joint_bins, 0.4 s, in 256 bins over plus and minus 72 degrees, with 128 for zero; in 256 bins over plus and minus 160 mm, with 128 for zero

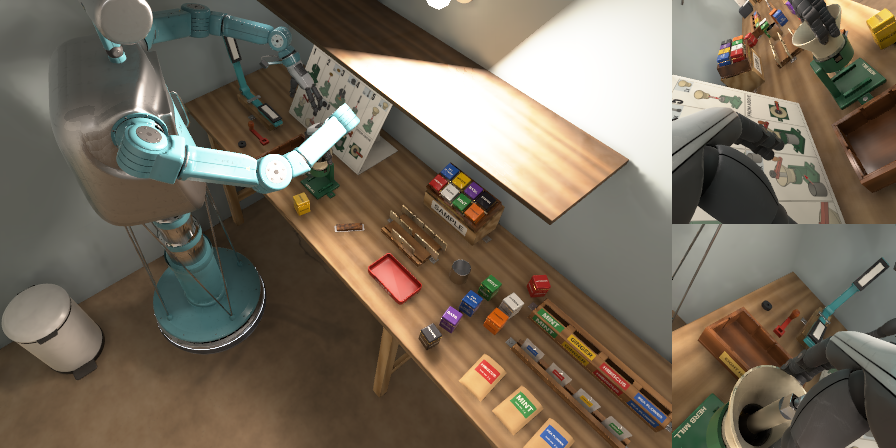R joints 61 10 -51 54 82 -88 -81, 506 -57 957, 1 -1 -100, -37 93 -1, 87, tips 14 -5 125, 24 100 126, 7 95 125. L joints 65 43 -73 78 91 -50 -35, 541 201 953, 0 0 -100, -50 86 0, 96, tips 15 12 123, 21 -106 124, 4 -106 125. Torso joints 400. Base. Camera 188 -1109 2069, 20 56 -81, 94 -34 -1

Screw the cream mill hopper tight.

107 145 132 179 90 158 223 189 128 128 128 128 127 128 127 127 128 128 128 128 128 128 128 128 255 128 128 128 128 128 128 128 128 128 128 128 128 128
